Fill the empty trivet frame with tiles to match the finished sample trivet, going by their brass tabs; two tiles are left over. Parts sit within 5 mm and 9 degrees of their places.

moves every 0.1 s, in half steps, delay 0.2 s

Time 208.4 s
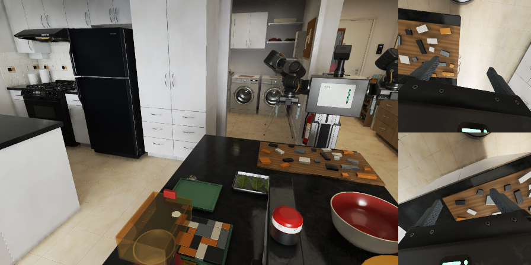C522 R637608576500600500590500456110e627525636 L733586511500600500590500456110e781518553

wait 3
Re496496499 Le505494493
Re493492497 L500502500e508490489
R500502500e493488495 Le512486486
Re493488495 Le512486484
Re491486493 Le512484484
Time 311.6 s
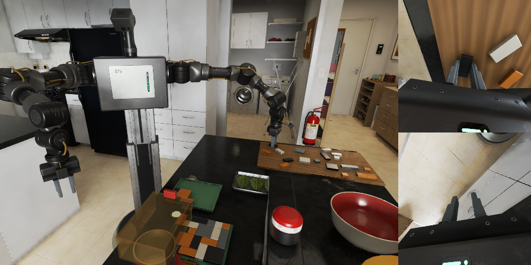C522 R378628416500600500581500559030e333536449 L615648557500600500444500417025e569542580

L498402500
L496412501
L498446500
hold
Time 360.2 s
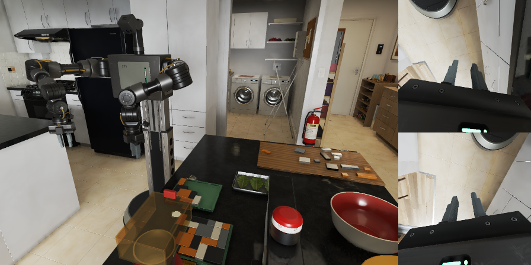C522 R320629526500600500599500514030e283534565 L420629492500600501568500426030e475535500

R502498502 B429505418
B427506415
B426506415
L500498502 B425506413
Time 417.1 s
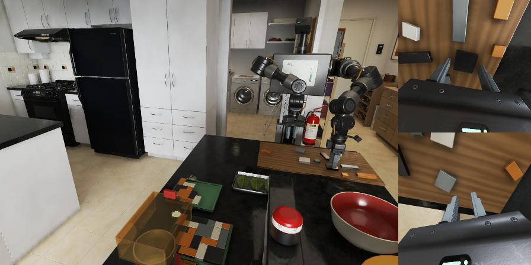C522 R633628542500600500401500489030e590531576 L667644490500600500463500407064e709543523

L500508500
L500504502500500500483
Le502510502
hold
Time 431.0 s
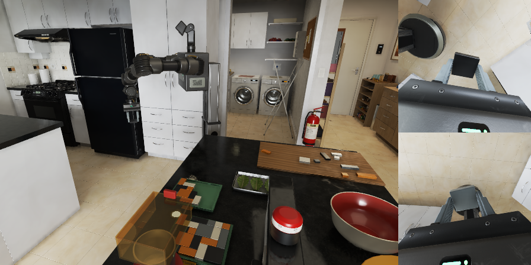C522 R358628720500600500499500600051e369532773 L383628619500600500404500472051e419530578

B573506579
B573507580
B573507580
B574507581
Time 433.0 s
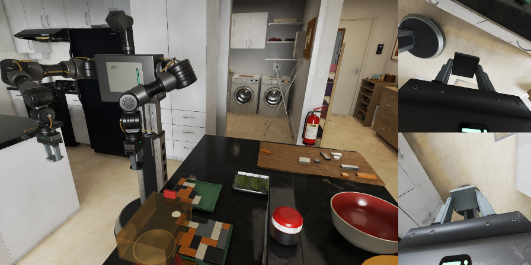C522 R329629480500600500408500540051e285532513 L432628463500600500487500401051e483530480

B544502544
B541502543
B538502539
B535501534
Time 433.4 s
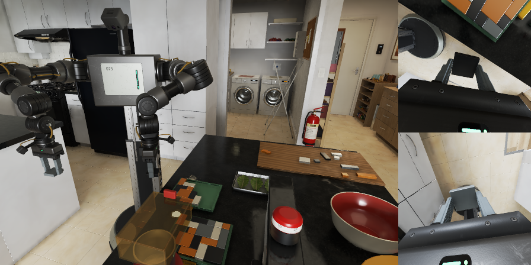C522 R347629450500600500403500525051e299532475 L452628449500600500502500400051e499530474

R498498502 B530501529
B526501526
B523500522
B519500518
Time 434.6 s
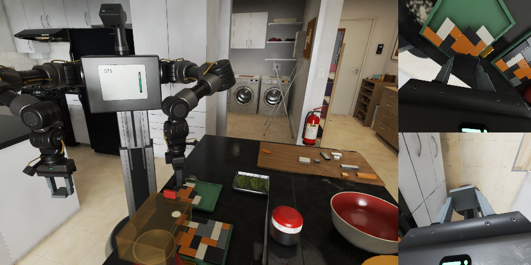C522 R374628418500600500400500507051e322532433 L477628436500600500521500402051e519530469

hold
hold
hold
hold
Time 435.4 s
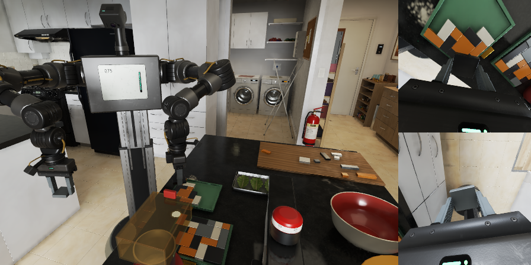C522 R374628418500600500400500507051e322532433 L478628436500600500519500402051e520530470

L586520478498542500500
L584524479498542500500
L572526481498538500500
L556528485500532498500
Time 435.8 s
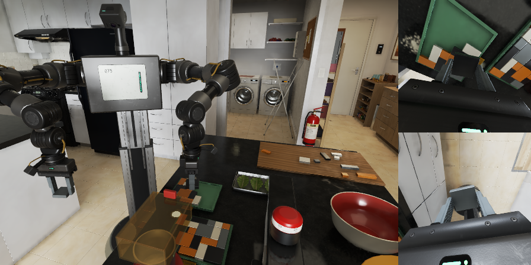C522 R374628418500600500400500507051e322532433 L493632432500600500495500400051e526531473

L537526492500524498500e500508500
L517524495500516500500e497510496
L506514499500508500500e497504496
hold
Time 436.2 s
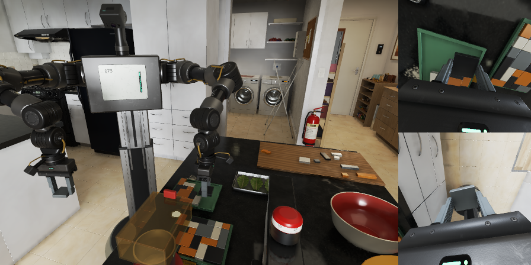C522 R374628418500600500400500507051e322532433 L505638429500600500472500404051e528534475

L500500502
hold
hold
L500514500500502500500
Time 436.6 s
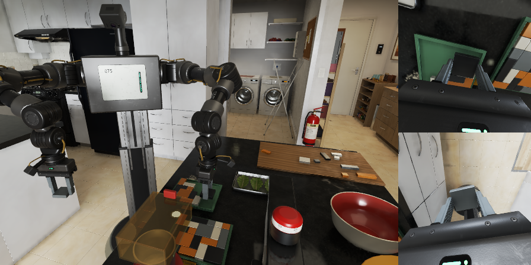C522 R374628418500600500400500507051e322532433 L506640429500600500469500405051e527534474

L500530500
L500534500
L500526500
L500516500
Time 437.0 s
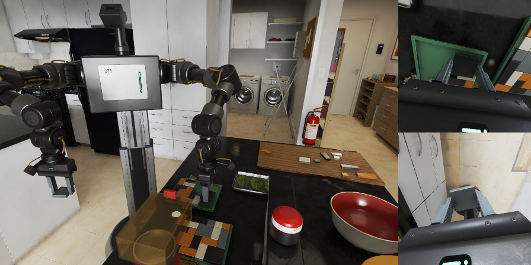C522 R374628418500600500400500507051e322532433 L506643429500600500468500405051e527536474

L498508502
L494502503
L492500503
L494500501
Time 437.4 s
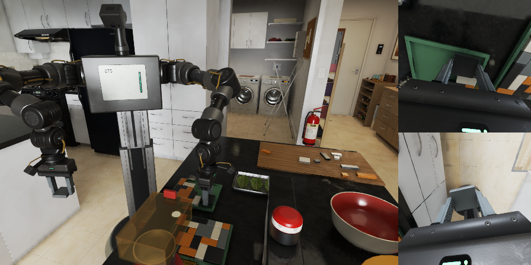C522 R374628418500600500400500507051e322532433 L506647429500600500468500405051e526539473

L498502500
L498506502
L498508502
L498506500
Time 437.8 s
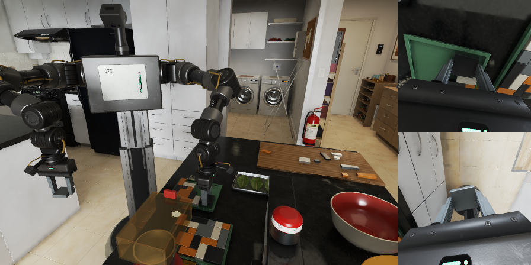C522 R374628418500600500400500507051e322532433 L505647429500600500468500405051e526540473

L500504500500500500510
L500502500500500500505
hold
hold
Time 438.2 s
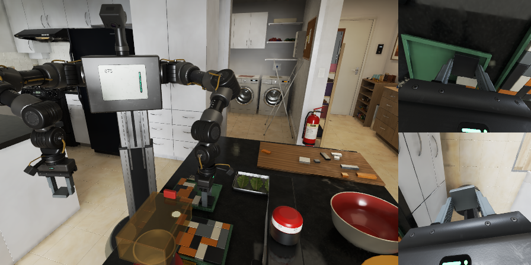C522 R374628418500600500400500507051e322532433 L505648429500600500468500405059e525541473

hold
L502496500496500501500
L500494500494500501500
L500494500492500503500
L498494500492500503500
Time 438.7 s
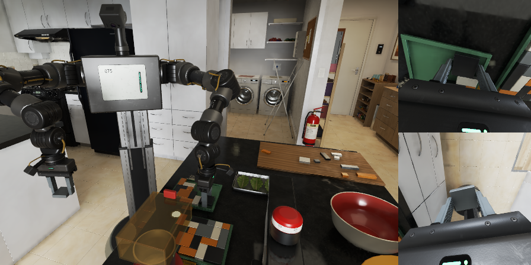C522 R374628418500600500400500507051e322532433 L505648429500600499468499405056e527540474

L499496496
L497498492
L494500487
L493500483
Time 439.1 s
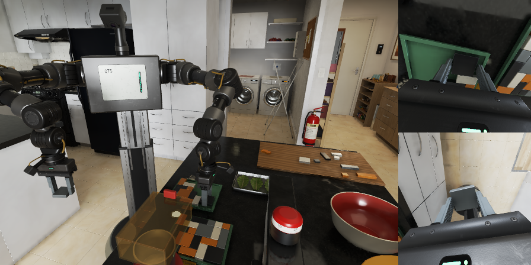C522 R374628418500600500400500507051e322532433 L505647428498600495468494405056e529540476

L493500483
L496500486
L497500492
hold
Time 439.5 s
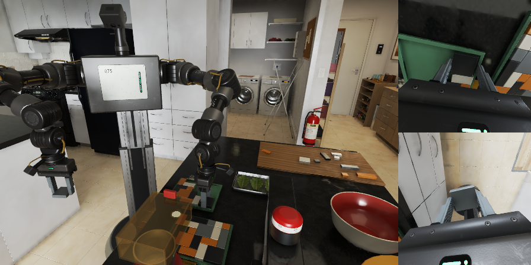C522 R374628418500600500400500507051e322532433 L504647425498600495468495405056e526541473

hold
hold
L500500502
L503498506
L503488508
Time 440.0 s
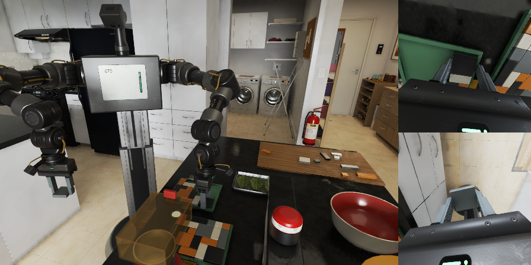C522 R374628418500600500400500507051e322532433 L504647425498600495468495405056e525541473

L503472508500502500500
L506440513500506500500
L513416528502508500482e530432526
L527426556502510500500e550440547
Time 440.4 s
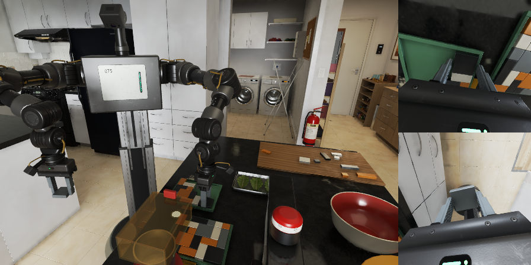C522 R374628418500600500400500507051e322532433 L504645426498600495468495406056e527539474

L540458587502512500500e572474572
L553480605502512500500e580496587
L559484606502512500500e575494591
L561490604504510499500e567506593
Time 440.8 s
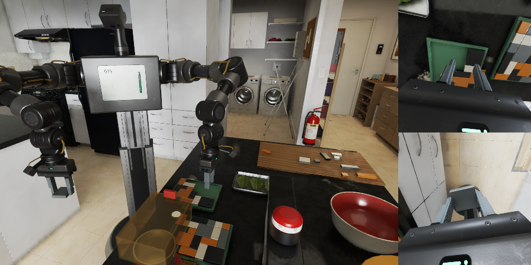C522 R374629418500600500400500507051e322532433 L509632436498600495461495408038e537529483

L561492602504510499500e565514601
L560492600504512499500e557508602
L562496598502512500500e549504606
L568496599502512498500e541502607
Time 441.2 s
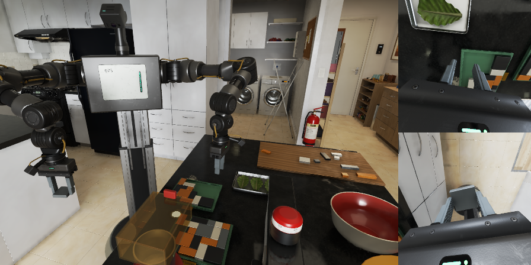C522 R374628418500600500400500507051e322532433 L523629459498600497453497412038e554530508

L570498596502510498500
L571496592502510500500
L573500594504512499500
L575502591502512500500
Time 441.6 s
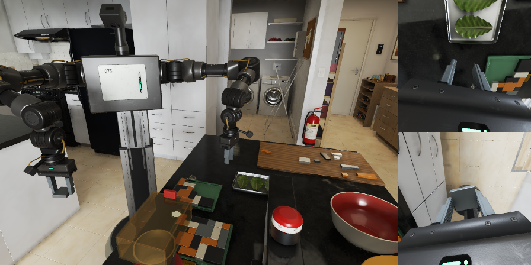C522 R374628418500600500400500507051e322532433 L534628476499600498447498415038e561531525

L576506587502510498500
L578512585502510498500
L580514583502512498500
L584518582502512498500
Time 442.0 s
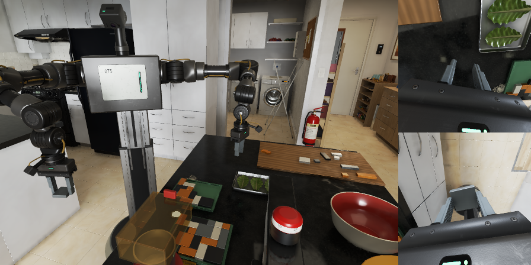C522 R374628418500600500400500507051e322532433 L550629495499600499441499420038e564535549

L583518580502512498500
L585518578500510500500
L587516575500510500500
L590516573500512498500
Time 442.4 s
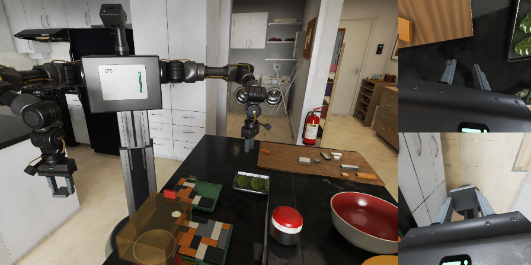C522 R374628418500600500400500507051e322532433 L567632511500600500434500425038e562540567

L590516571500512498500
L581516562500510498500
L569512552502508498500
L552508536502506498500
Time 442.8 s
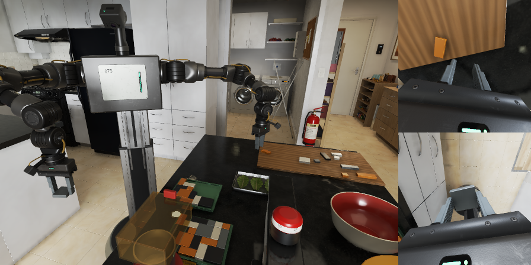C522 R374628418500600500400500507051e322532433 L584635526499600500428499430038e560541576

L536506523500504498500
L518504511
hold
hold
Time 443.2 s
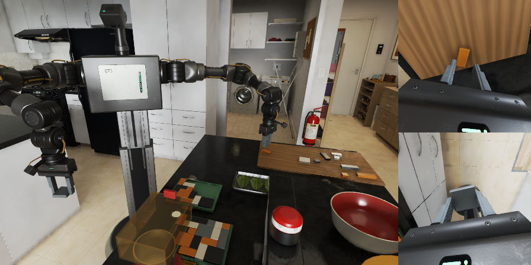C522 R374628418500600500400500507051e322532433 L596638534500600500425500434038e560541575

hold
hold
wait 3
L498520500500502500500
L498540500
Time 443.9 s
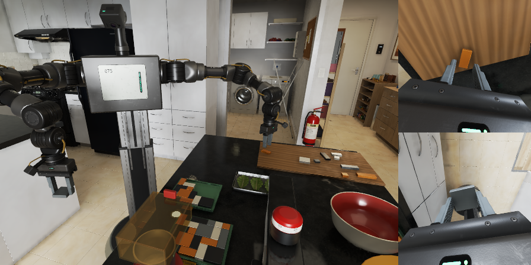C522 R374628418500600500400500507051e322532433 L597638535500600500425500434038e560541575

L500544500
L500534498
L500524500500500500500e507494481
L500516500e505492483
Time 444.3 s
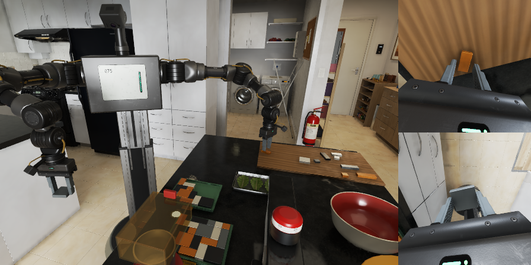C522 R374628418500600500400500507051e322532433 L596644535500600500425500434038e561541572

L498508502
L500504500
hold
hold
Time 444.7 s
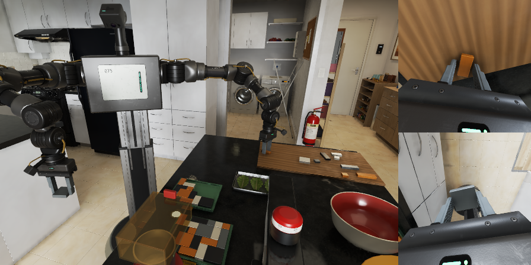C522 R374628418500600500400500507051e322532433 L596648535500600500425500434038e562540569

hold
L498500500500500500483
hold
hold
hold
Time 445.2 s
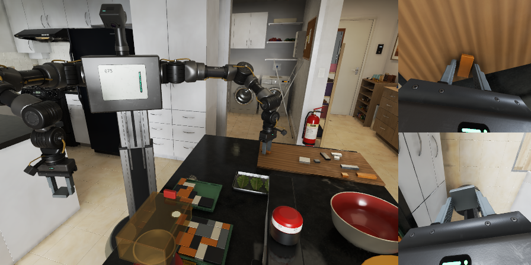C522 R374628418500600500400500507051e322532433 L597648534500600500425500434038e562540569

hold
hold
L500476500
L500434500
L500406500
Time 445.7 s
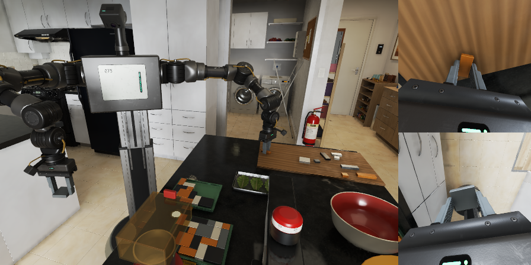C522 R374628418500600500400500507051e322532433 L596648535500600500425500434025e562540569

L498404502
L498428502
L498464500
hold
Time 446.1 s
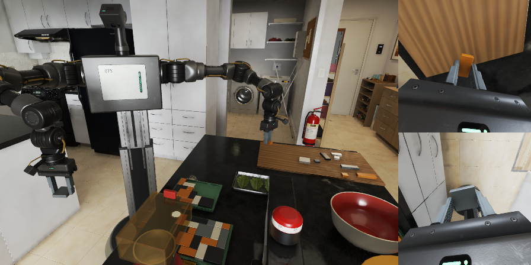C522 R374628418500600500400500507051e322532433 L596631535501600499425500434025e560538577

hold
hold
L481500483500498500500
L462500462500494500500
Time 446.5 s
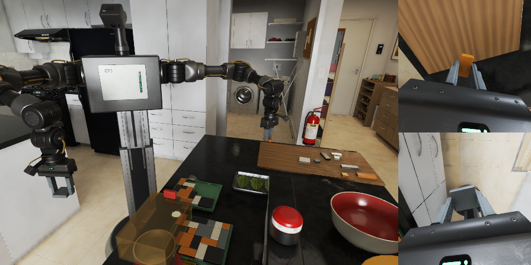C522 R374628418500600500400500507051e322532433 L597628534500600500425500434025e560538578

L439498437500492500500
L425498423500488502500
L418498416500488502500
L416500416500488500500
